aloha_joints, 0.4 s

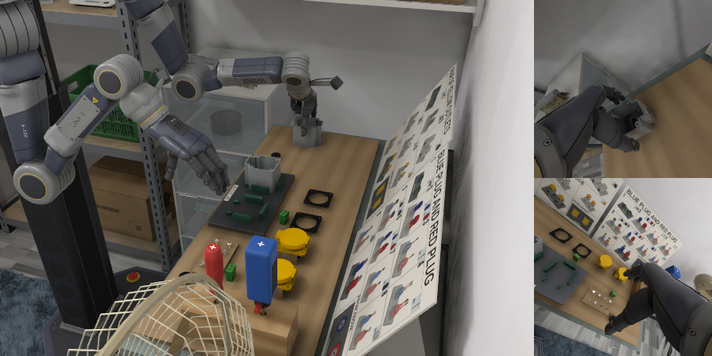R joints 22 7 -30 129 -2 -96 7, 414 -173 205, 4 0 -100, 100 0 4, 96, tips 15 -12 123, 21 106 124, 4 106 125, -13 107 122, -28 104 102. L joints 18 29 -19 72 -29 -100 88, 502 363 72, 0 0 -100, 7 -100 0, 86, tips 15 4 125, 24 -97 126, 6 -97 126, -10 -40 66, -21 -39 60. Torso joints 657. Base. Camera 806 -897 743, -27 79 -55, 95 31 -1
[0.310, 0.503, -0.336, 1.260, -0.498, -1.752, 1.532, 0.89, 0.015, 0.004, 0.125, 0.024, -0.097, 0.126, 0.006, -0.097, 0.126, -0.010, -0.040, 0.066, -0.021, -0.039, 0.060, 0.391, 0.120, -0.517, 2.247, -0.032, -1.669, 0.130, 1.00, 0.015, -0.012, 0.123, 0.021, 0.106, 0.124, 0.004, 0.106, 0.125, -0.013, 0.107, 0.122, -0.028, 0.104, 0.102, 0.657, 0.000, 0.000, 0.000]

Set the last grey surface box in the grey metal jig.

[0.311, 0.497, -0.336, 1.250, -0.496, -1.738, 1.541, 0.79, 0.015, -0.004, 0.125, 0.024, -0.090, 0.126, 0.006, -0.089, 0.126, -0.011, -0.040, 0.066, -0.021, -0.039, 0.060, 0.391, 0.121, -0.517, 2.247, -0.031, -1.670, 0.130, 1.00, 0.015, -0.012, 0.123, 0.021, 0.106, 0.124, 0.004, 0.106, 0.125, -0.013, 0.107, 0.122, -0.028, 0.104, 0.102, 0.657, 0.000, 0.000, 0.000]
